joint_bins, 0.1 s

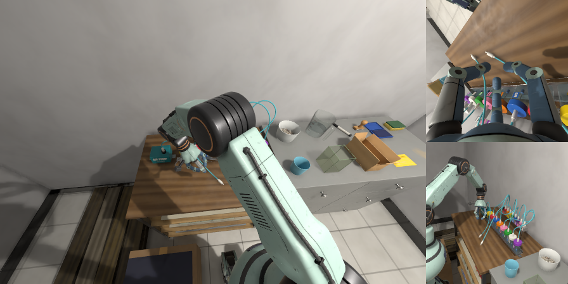R joints -34 46 84 -17 73 17, 415 217 920, -23 -43 -87, 84 36 -40, 27, tips 0 -22 146, 19 11 147, -19 10 147. Torso joints 303. Base. Head -6 50. Camera 46 202 1552, 64 -7 -77, -11 -99 0

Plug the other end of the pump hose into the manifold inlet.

137 136 120 133 136 106 49 128 128 128 128 128 128 128 128 128 128 128 128 128 128 128
